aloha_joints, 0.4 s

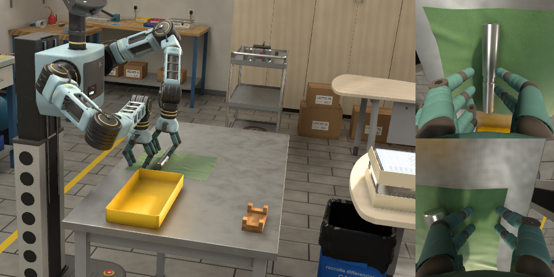R joints 64 34 -85 126 -113 94 91, 317 -60 15, 0 0 -100, -100 2 0, 36, tips 19 -26 131, 19 26 131, -19 26 131, -19 -26 131. L joints 119 7 -131 103 -58 52 72, 390 17 45, -8 0 -100, 100 -1 -8, 34, tips 19 25 131, 19 -25 131, -19 -25 131, -19 25 131. Torso joints 690. Base. Camera 850 -1814 728, -15 94 -31, 98 18 7
[2.081, 0.125, -2.289, 1.802, -1.014, 0.913, 1.248, 0.31, 0.019, 0.025, 0.131, 0.019, -0.025, 0.131, -0.019, -0.025, 0.131, -0.019, 0.025, 0.131, 1.121, 0.589, -1.488, 2.196, -1.975, 1.645, 1.591, 0.32, 0.019, -0.026, 0.131, 0.019, 0.026, 0.131, -0.019, 0.026, 0.131, -0.019, -0.026, 0.131, 0.690, 0.000, 0.000, 0.000]

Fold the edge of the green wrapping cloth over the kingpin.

[2.276, 0.233, -2.405, 2.198, -1.195, 0.729, 1.476, 0.32, 0.019, 0.026, 0.131, 0.019, -0.025, 0.130, -0.019, -0.025, 0.131, -0.019, 0.026, 0.131, 1.118, 0.586, -1.495, 2.195, -1.985, 1.644, 1.595, 0.34, 0.019, -0.026, 0.131, 0.019, 0.028, 0.132, -0.019, 0.029, 0.132, -0.019, -0.027, 0.132, 0.690, 0.000, 0.000, 0.000]
